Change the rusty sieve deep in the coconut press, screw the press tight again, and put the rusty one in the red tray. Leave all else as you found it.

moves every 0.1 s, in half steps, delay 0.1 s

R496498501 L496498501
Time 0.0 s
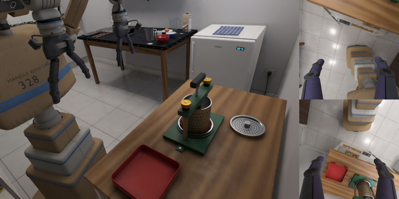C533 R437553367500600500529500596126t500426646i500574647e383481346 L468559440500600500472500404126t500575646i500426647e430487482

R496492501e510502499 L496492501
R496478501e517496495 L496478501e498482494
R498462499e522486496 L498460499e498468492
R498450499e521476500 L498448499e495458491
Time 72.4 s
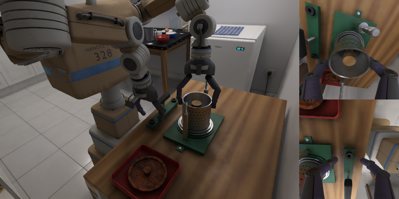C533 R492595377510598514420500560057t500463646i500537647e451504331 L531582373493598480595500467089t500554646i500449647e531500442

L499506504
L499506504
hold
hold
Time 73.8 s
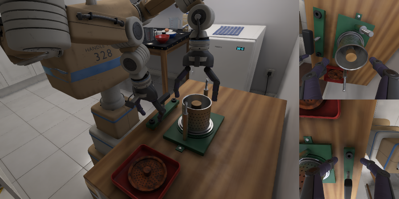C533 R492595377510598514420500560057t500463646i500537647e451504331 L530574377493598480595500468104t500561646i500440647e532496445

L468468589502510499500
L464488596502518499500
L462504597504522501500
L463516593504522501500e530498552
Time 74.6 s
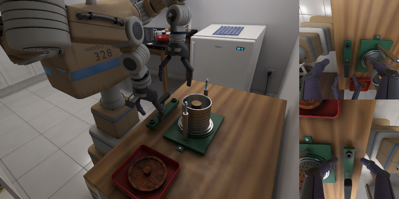C533 R492595377510598514420500560057t500463646i500537647e451504331 L517580410490598485584500445104t500560646i500440647e546493467

L495574504
L498550501
L499526502500500500500
hold
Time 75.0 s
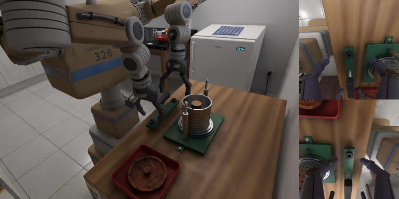C533 R492595377510598514420500560057t500463646i500537647e451504331 L517594411489598486580500440104t500560646i500440647e549503463

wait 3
L498498501
L498498499
hold
hold
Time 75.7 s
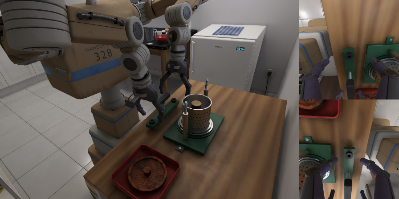C533 R492595377510598514420500560057t500463646i500537647e451504331 L517595410489598486580500440104t500560646i500440647e549504463

hold
R498520501t500505500i500495500 L496498501t500488500i500512500
R498540501 L494498500
R498542501t500505500i500495500 Lt500490500i500512500
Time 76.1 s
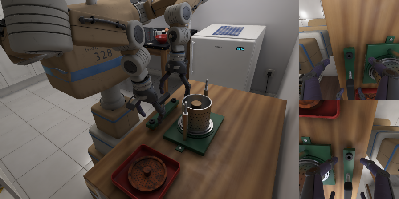C533 R492598377510599514420500560053t500465646i500535647e452505331 L516595410489598486580500440093t500555646i500445647e549504463

R499534502t500506500i500494500 L496502501t500495500i500512500
R499518502t500506500i500494500 L499520502t500497500i500512500
Rt500506500i500494500 L499538502t500496500i500512500e501524489
Rt500506500i500494500 L498542501t500493500i500512500
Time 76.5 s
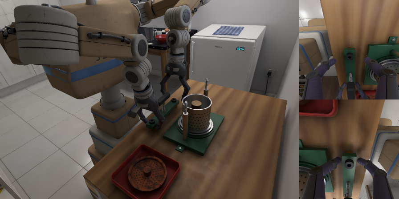C533 R492604377510598514420500560040t500472646i500528647e454511331 L516598410489598486580500440071t500547646i500460647e549505462

Rt500506500i500494500 L498532501t500492500i500512500
Rt500506500i500494500 L499516502t500490500i500512500
Rt500502499i500498499 L497504503t500488500i500512500
Rt500511496i500484494 Lt500488500i500512500
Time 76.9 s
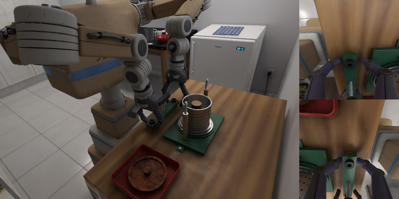C533 R492604377510598514420500560031t500477647i500524647e454511330 L516604410489598486580500440047t500537646i500473647e549510460

Rt500521491i500469486 L498498501t500488500i500505500
Rt500527487i500461480 Lt500488500i500506500
Lt500499500i500503499
Rt500526488 Lt500491497i500519493
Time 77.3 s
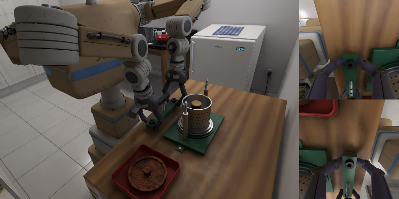C533 R492604377510598514420500560027t500479645i500523646e454511330 L516604410489598486580500440030t500525647i500478648e549510460

Lt500482492i500533484
Lt500474488i500540477
R498494501 L498494501i500538478
R498484501 L498482501t500473489i500539478
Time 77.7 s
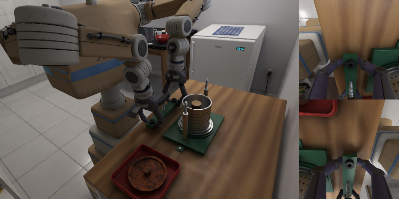C533 R492604377510598514420500560027t500479645i500523646e454511330 L516604410489598486580500440027t500525646i500481646e549510460

R498466501 L499466502t500474489
R499442502 L499442502
R497418503 L499418502
R496398501e475432506 L499398502
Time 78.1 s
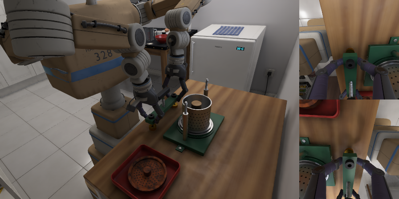C533 R492596377510598514420500560027t500479645i500523646e452507330 L516596410489598486580500440027t500525646i500481646e549506462

R498388501e472428511 L498388501
R503388497e471434513 L503386497
R514390490e474442516 L514390492
R534402475e484450524 L534402475
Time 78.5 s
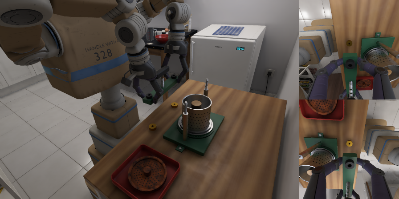C533 R493573376511598514420500560027t500479645i500523646e446492332 L517572410489598486580500440027t500525646i500481646e546492467

R554426459 L554424459
R575454444 L575452444
R582480438 L582480438
R580498438 L580498440
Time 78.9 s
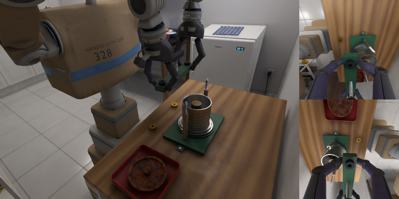C533 R506560367510598515420499560027t500479645i500523646e446484338 L530559400489598487580501440027t500525646i500481646e540484466

R568508448 L569508450
R541518469 L543518468
R517522487 L519522486
R503516497 L503516497
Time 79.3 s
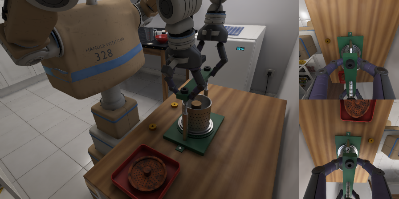C533 R519563357510598515420499560027t500479645i500523646e455487345 L543562390489598486580501440027t500525646i500481646e535487455

L501504502
hold
hold
L497496503
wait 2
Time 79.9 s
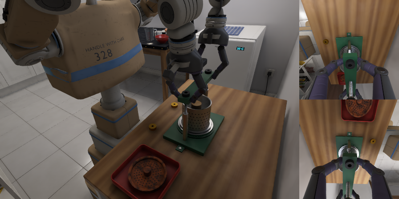C533 R519564357510598514420500560027t500479645i500523646e456489345 L543564390489598486580500440027t500525646i500481646e536489454

R494496500
hold
hold
R496496501
hold
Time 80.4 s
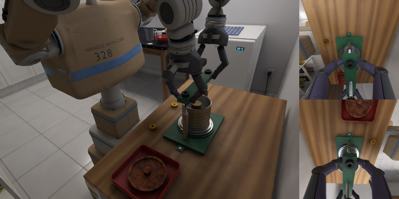C533 R519564357510598514420500560027t500479645i500523646e455489345 L543564390489598486580500440027t500525646i500481646e536489454

L499498504
R498498501 L497502505
R498500501 L497506505
R496504501 L497508505
R496506501 L497508503
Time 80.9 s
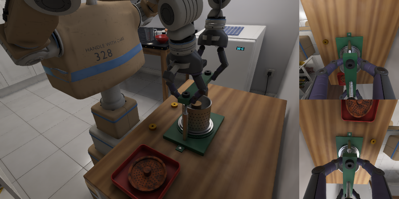C533 R519565357510598514420500560027t500479645i500523646e456489345 L543565390489598486580500440027t500525646i500481646e536489455

R496508501 L499508502
R496508501 L499506502
R496508501 L497506505
R496506501 L497506505
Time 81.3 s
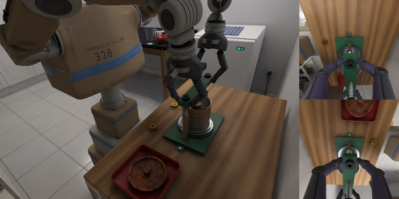C533 R519568357510598514420500560027t500479645i500523646e456491344 L543568390489598486580500440027t500525646i500481646e537491454

R496506501 L499508502
R496508501 L499508502
R496508501 L497506505
R496506501 L497506505
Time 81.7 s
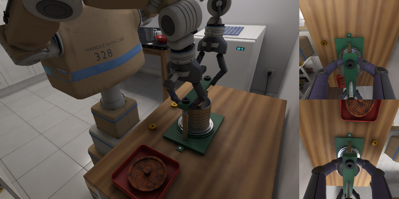C533 R519570357510598514420500560027t500479645i500523646e456492343 L543570390489598486580500440027t500525646i500481646e538492454

R496506501 L497506503
R496506501 L499506502
R496506501 L499506502e498504494
R496508501 L497508505e498504494
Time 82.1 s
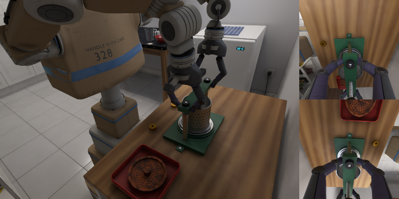C533 R519573357510598514420500560027t500479645i500523646e456493342 L543573390489598486580500440027t500525646i500481646e539493454

R496508501 L497506505e498504494
R496508501 L499506502
R496506501 L499506502
R496506501 L497508505
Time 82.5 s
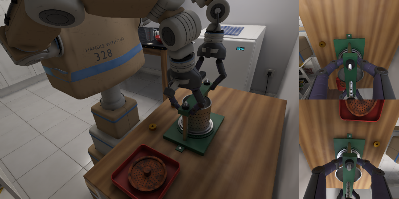C533 R519575357510598514420500560027t500479645i500523646e457495342 L543575390489598486580500440027t500525646i500481646e539494454

R496504501 L497504505
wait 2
R496502501t500513495i500479492 L499502502t500486496i500522492
R496504501t500499500i500499500 L499504502t500501500i500501500
Rt500498500i500502500 Lt500502500i500498500
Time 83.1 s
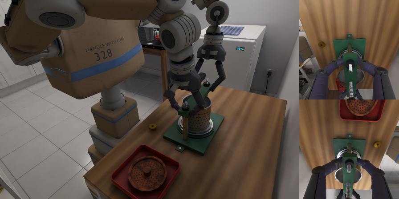C533 R519576357510598514420500560028t500479645i500523646e457496341 L543576390489598486580500440028t500525646i500481646e540495454

Rt500496500i500504500 Lt500504500i500496500
Rt500491500i500510500 Lt500509500i500486500
R499494502t500490500i500510500 L497494503t500510500i500485499
R497472503t500493500i500507500 L497472503t500504500i500489500
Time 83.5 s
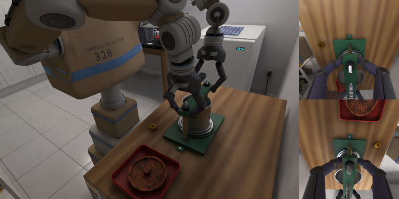C533 R519577357510598514420500560037t500473646i500527646e457496341 L543577390489598486580500440038t500530646i500476647e540495454

R495448504i500502500 L497448503t500499500i500497500
R492426507 L492426507
R481416514 L483414512
R458428534 L459426531
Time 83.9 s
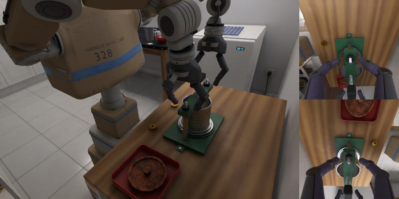C533 R519568357510598514420500560050t500466646i500533646e455491343 L543568391489598486580500440051t500534646i500466647e537490455

R433456549e457466482 L436454551
R423482557e455480470 L426480558
R418502562 L420500562
R423526557 L426528558
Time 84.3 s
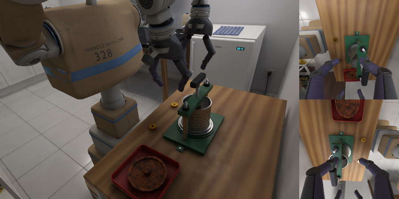C533 R507557366511598514420501560050t500466646i500533646e446483340 L531557399490598485580499440050t500534646i500467647e538483465

R431550550 L434552551
R452574535 L454574535e523536499
R471590521 L473590521
R486598510 L486598510
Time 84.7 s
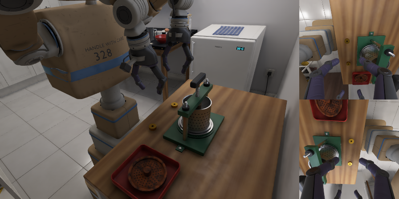C533 R493568376511598513420501560050t500466646i500533646e444488333 L518567409490598486580499440050t500534646i500467647e544487469

R495598506e528556489 L495598504
R497594503 L497594503
R496590501 L497590503
R496572501 L499572502
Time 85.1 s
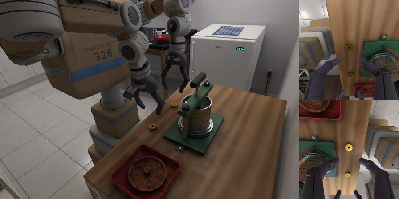C533 R492589377510599514420499560050t500466646i500533646e450501331 L516589410489598486580500440050t500534646i500467647e548500464

R496554501 L499552502
R498526501 L499526502
hold
hold
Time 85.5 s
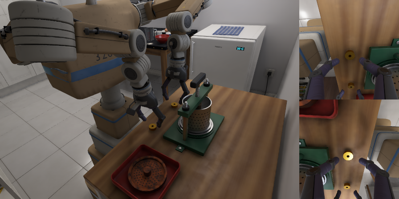C533 R491602377510598514420500560050t500466646i500533646e453510330 L516601410489598486580500440050t500534646i500467647e549509461

hold
R498498501
hold
hold
R501496502
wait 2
